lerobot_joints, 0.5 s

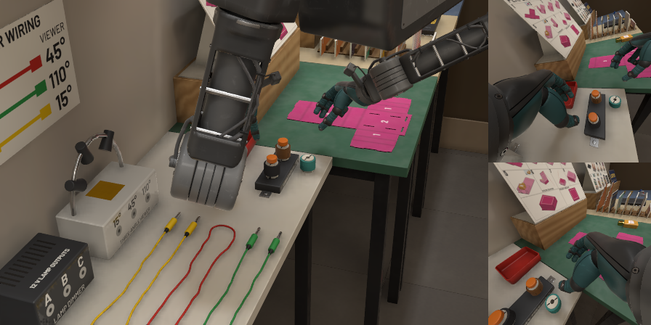R joints -49 35 -16 118 -53 -41 143, 270 -282 969, 50 36 -79, 58 -81 0, 53, tips 15 13 124, 24 81 125, 6 81 125, -10 40 66. L joints 7 18 -57 104 16 -50 22, 334 -98 1008, -12 -24 -96, -75 66 -7, 42, tips 15 -19 124, 24 -75 126, 7 -76 125, -10 -40 66. Torso joints 635. Base. Camera -466 964 1722, 53 -68 -52, -80 -60 -3
{"right_j1.pos": -49.5, "right_j2.pos": 35.0, "right_j3.pos": -16.3, "right_j4.pos": 118.2, "right_j5.pos": -52.9, "right_j6.pos": -40.6, "right_j7.pos": 142.9, "right_grip.pos": 55, "right_thumb_x.pos": 15.1, "right_thumb_y.pos": 13.1, "right_thumb_z.pos": 124.3, "right_index_x.pos": 23.5, "right_index_y.pos": 80.6, "right_index_z.pos": 125.4, "right_middle_x.pos": 6.4, "right_middle_y.pos": 81.1, "right_middle_z.pos": 125.2, "right_ring_x.pos": -10.2, "right_ring_y.pos": 39.9, "right_ring_z.pos": 66.4, "left_j1.pos": 7.4, "left_j2.pos": 18.0, "left_j3.pos": -57.3, "left_j4.pos": 104.4, "left_j5.pos": 15.9, "left_j6.pos": -49.8, "left_j7.pos": 22.1, "left_grip.pos": 43, "left_thumb_x.pos": 14.6, "left_thumb_y.pos": -18.7, "left_thumb_z.pos": 124.3, "left_index_x.pos": 23.6, "left_index_y.pos": -75.1, "left_index_z.pos": 125.7, "left_middle_x.pos": 6.7, "left_middle_y.pos": -75.6, "left_middle_z.pos": 125.1, "left_ring_x.pos": -9.9, "left_ring_y.pos": -40.4, "left_ring_z.pos": 66.0, "t1.pos": 635.5, "forward.pos": 0.0, "left.pos": 0.0, "turn_left.pos": 0.0}

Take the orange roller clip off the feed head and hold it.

{"right_j1.pos": -50.2, "right_j2.pos": 35.6, "right_j3.pos": -15.6, "right_j4.pos": 117.8, "right_j5.pos": -53.5, "right_j6.pos": -39.3, "right_j7.pos": 143.8, "right_grip.pos": 55, "right_thumb_x.pos": 15.2, "right_thumb_y.pos": 13.1, "right_thumb_z.pos": 124.3, "right_index_x.pos": 23.5, "right_index_y.pos": 81.6, "right_index_z.pos": 125.4, "right_middle_x.pos": 5.9, "right_middle_y.pos": 81.4, "right_middle_z.pos": 124.9, "right_ring_x.pos": -10.2, "right_ring_y.pos": 39.9, "right_ring_z.pos": 66.5, "left_j1.pos": 16.3, "left_j2.pos": 3.5, "left_j3.pos": -66.9, "left_j4.pos": 89.4, "left_j5.pos": 9.4, "left_j6.pos": -54.9, "left_j7.pos": 14.2, "left_grip.pos": 43, "left_thumb_x.pos": 14.7, "left_thumb_y.pos": -18.4, "left_thumb_z.pos": 124.4, "left_index_x.pos": 23.6, "left_index_y.pos": -75.3, "left_index_z.pos": 125.7, "left_middle_x.pos": 6.8, "left_middle_y.pos": -75.8, "left_middle_z.pos": 125.1, "left_ring_x.pos": -9.8, "left_ring_y.pos": -40.4, "left_ring_z.pos": 66.1, "t1.pos": 635.5, "forward.pos": 0.0, "left.pos": -0.1, "turn_left.pos": 0.0}
